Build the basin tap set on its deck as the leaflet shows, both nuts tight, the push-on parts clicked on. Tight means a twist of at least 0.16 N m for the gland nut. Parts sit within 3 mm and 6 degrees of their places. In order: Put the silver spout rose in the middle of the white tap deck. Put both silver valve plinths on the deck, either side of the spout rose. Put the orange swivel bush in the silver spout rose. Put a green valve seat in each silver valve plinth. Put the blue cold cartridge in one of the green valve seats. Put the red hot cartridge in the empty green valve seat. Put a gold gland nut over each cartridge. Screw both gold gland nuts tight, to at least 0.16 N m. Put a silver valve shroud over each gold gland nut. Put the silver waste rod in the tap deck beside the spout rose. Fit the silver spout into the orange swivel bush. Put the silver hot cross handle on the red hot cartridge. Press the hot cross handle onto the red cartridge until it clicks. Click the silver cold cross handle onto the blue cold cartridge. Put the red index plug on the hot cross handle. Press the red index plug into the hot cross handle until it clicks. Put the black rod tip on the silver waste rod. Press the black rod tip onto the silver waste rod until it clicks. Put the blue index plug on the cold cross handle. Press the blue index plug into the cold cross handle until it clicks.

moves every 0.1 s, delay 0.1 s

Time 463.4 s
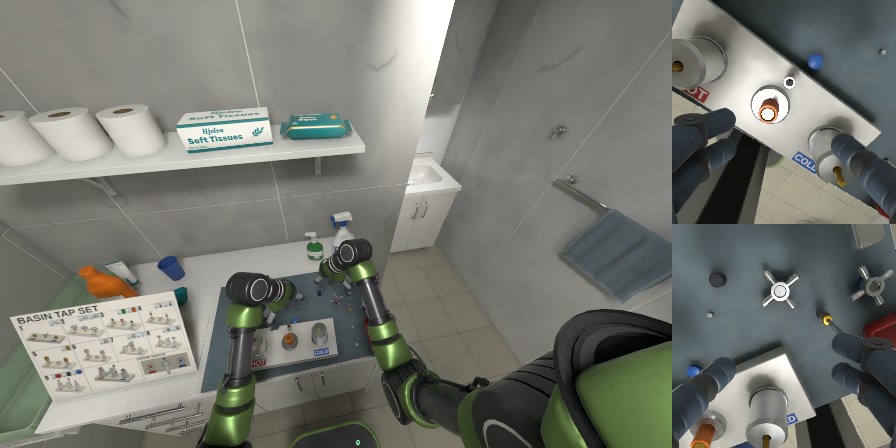C543 R502681360504600499599496486066t500457645i512541647m488541646e543655284 L467674333497600497577504564066t500542645i512459647m488459646e447660249

R528499559501489499500 L564504525
R528502559500489499500 L564506525500499500500
R527505558500489500500 L563508525
R526509556500490500500 L563510525
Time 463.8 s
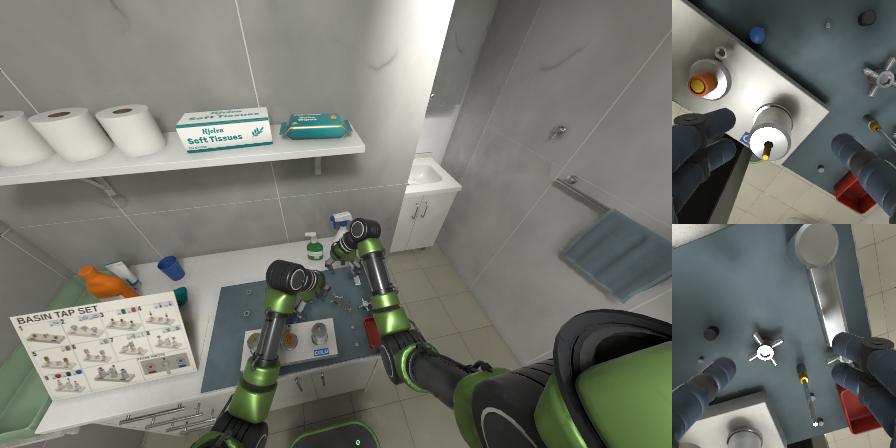C543 R509681377505600500600495497066t500457645i512541647m488541646e543650296 L484675340497600497576505564066t500542645i512459647m488459646e451658256

R521514545501492500500 L563512525
R515517531501494500500 L561514524501499500500
R508514515 L550516519
L537516513
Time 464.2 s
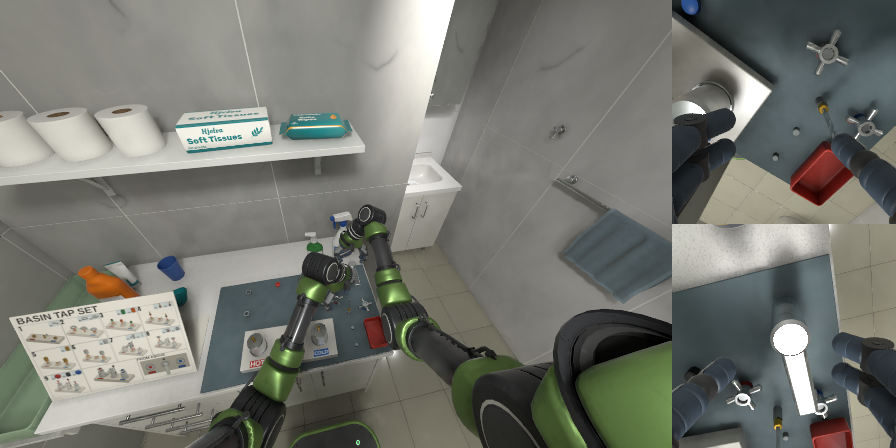C544 R517686393504600500600496507066t500457645i512541647m488541646e544641310 L507680349496600496576506565066t500542645i512459647m488459646e462652267

L521512507
R499499499
hold
hold
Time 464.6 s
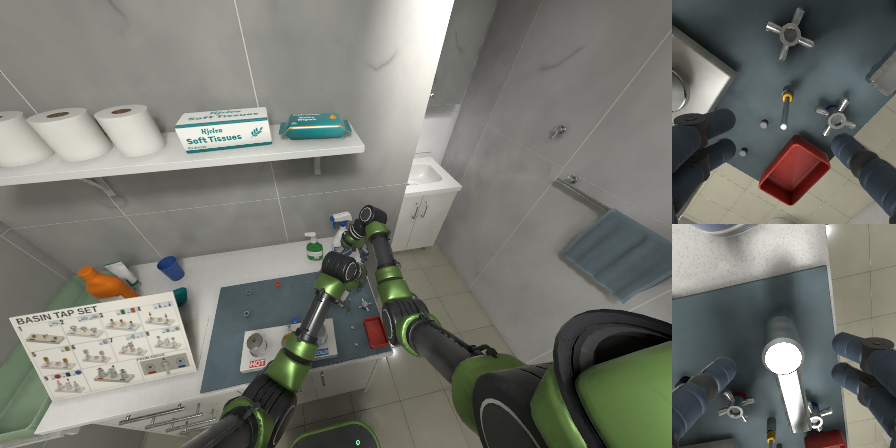C544 R517687394504600500600496508066t500457645i512541647m488541646e544641311 L514683352496600497575505565066t500542645i512459647m488459646e464651269

hold
hold
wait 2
R499499498 L499498498
R498499498
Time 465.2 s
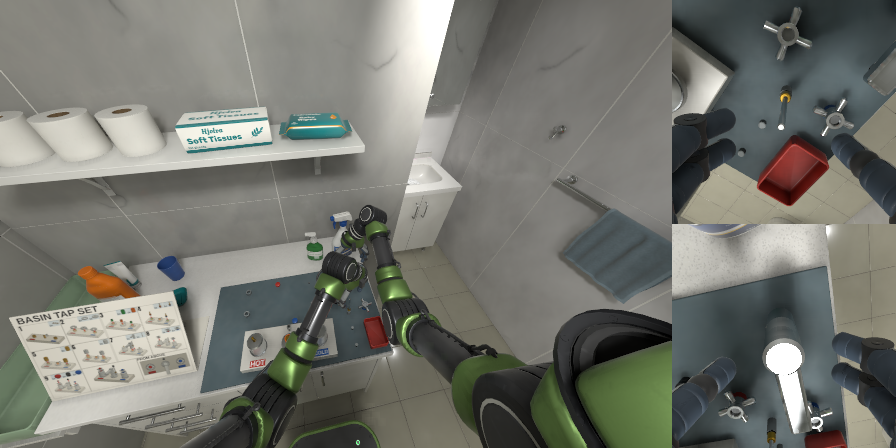C544 R517687395504600500600496508066t500457645i512541647m488541646e544641311 L514684352496600497576505565066t500542645i512459647m488459646e464651269

hold
hold
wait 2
L498505499t500495500i500505500m500505500
L497511499500500499500
